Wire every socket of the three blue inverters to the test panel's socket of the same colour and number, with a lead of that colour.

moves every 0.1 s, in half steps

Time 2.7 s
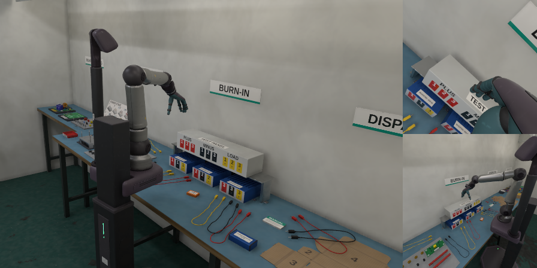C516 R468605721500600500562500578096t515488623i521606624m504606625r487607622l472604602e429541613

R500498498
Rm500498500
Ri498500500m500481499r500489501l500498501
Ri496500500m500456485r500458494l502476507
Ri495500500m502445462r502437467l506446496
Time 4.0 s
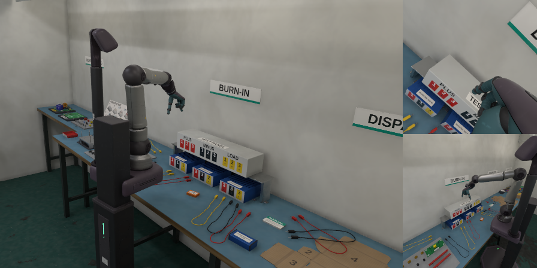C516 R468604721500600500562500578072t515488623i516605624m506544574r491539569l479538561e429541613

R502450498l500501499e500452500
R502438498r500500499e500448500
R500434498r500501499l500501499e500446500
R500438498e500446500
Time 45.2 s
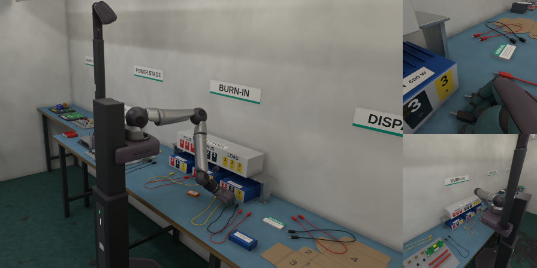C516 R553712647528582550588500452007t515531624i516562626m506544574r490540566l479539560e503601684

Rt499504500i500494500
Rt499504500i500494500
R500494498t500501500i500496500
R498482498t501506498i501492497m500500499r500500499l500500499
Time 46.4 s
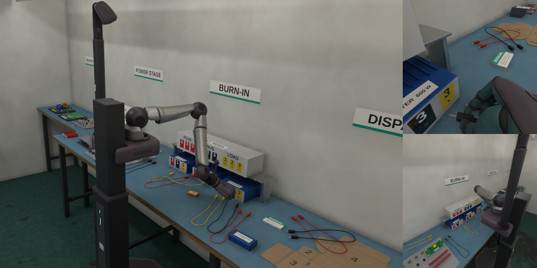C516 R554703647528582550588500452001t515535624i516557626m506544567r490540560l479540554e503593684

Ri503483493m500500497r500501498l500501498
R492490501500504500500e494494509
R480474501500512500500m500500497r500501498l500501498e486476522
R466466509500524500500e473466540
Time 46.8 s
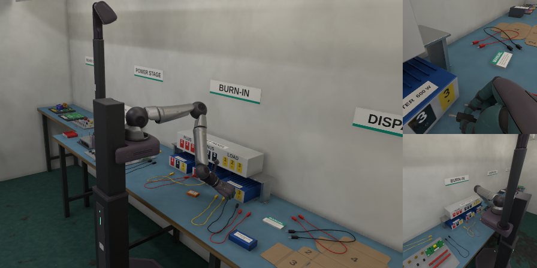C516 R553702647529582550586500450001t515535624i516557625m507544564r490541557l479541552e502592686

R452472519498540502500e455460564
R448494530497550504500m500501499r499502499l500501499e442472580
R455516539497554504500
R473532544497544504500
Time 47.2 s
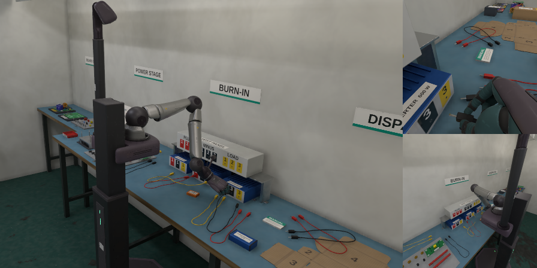C516 R546699651539583540572500430001t515535624i516557625m507545563r490542556l478542551e494587697

R497540544498528502500
R516534539
R525524530
R523512522
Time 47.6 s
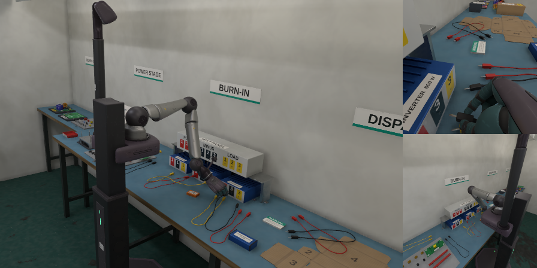C516 R547705658543583534562500422001t515535624i516557625m507545563r490543556l478542551e488591704

hold
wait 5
R500498498
hold
hold
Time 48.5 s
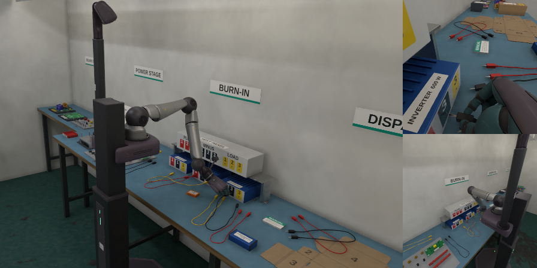C516 R549706659543583534562500422001t515535624i516557625m507545563r490543556l478542551e488591704

R503500496
R504502499502500498500
R506502501
R508500503
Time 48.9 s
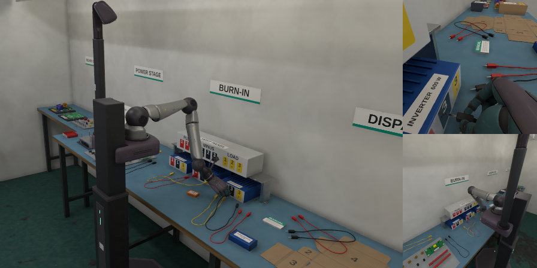C516 R550706659543583535562500422001t515535624i516557625m507545563r490543556l478542551e488591704

R507498505
R509498508
R509498508
R509498508
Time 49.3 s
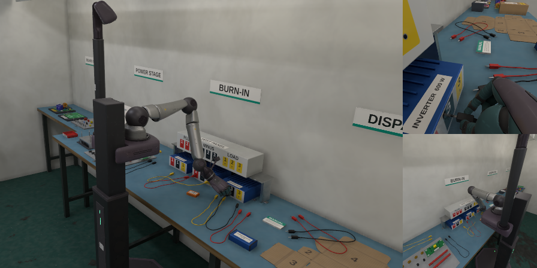C516 R551706660543583535562500422001t514535624i516557625m507545563r490543556l478542551e488591704

R507498507
R507500507
Rt505517494
hold
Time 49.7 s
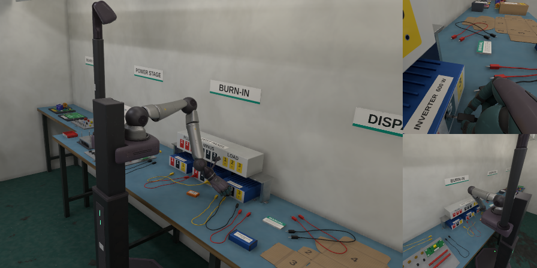C516 R552706661543583535562500422001t513535624i516557625m507545563r490543556l478542551e488591704

hold
Rt507520493i504480492
R505498507500502500500t508530486i506470484m500500501l500500501
R507498509t508532485i505467482
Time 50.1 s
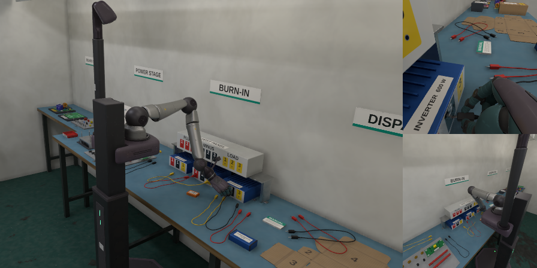C516 R552706661543583534562500421000t513537623i520557626m507545563r490543556l478542551e488591704

R506498513500504500500i501466480
R504500511t511531485i505466481m500500499l501500500
R506500513502504498500t513532484i507467482
R508500515502506498500
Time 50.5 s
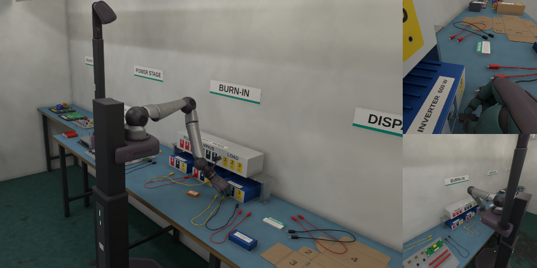C516 R553706661544583533560500420000t510537623i516557625m507545563r490543556l478542551e487591705

R509500518
R511500520500506500500
R512500516500506500500
hold
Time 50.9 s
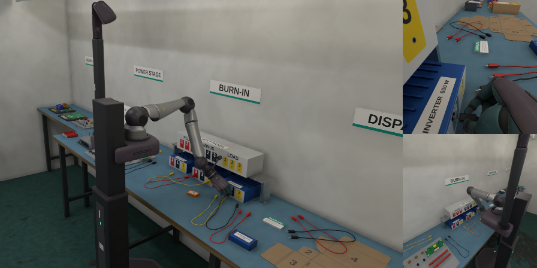C516 R553706663545584531556500417000t510537623i516558626m507545562r490543556l478542551e485591707

Rt514531484
R510502514
hold
Rt515531484
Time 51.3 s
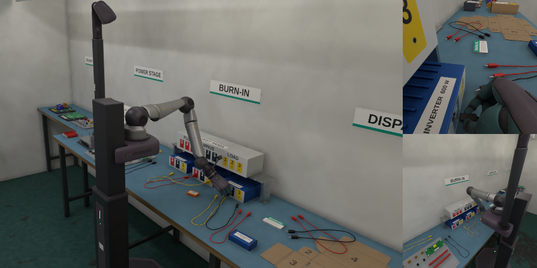C516 R553706663545584531556500417000t510538623i516558626m507545562r490543556l478542551e484591708

hold
R507502509t509516494i503482493
R499502504t499500500i500499500
R496502499t500498500i500502500
Rt500496500i499503500e500504500
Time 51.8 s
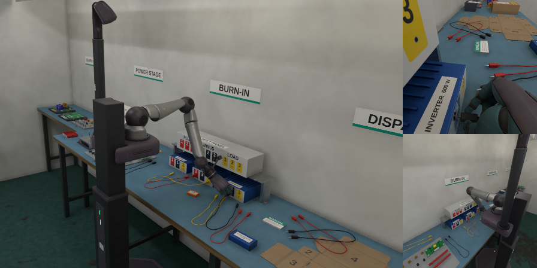C516 R553706663546583531556500417002t509536623i515561626m507545562r490543556l478542551e484591708

R489502490502494498500t503494500i500504499m500500502r500499502l500499501
R483504479502486498500t504494501m500497504r500499504l501498505
R475506470503478496500t504496501i500503499m500500505l500499503
R475510470503474496500i500501500m500498505r500499506l501498505
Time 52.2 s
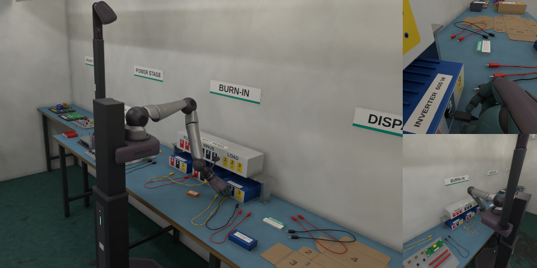C516 R550707660544582536563500422009t514530624i515565625m507544567r490542560l478540555e488592705

R478508474502478498500m500500507l500499504
R486504486502486498500i500499500r500499505
Rt501500501m499501504r500500502
Rr500500502l501500501
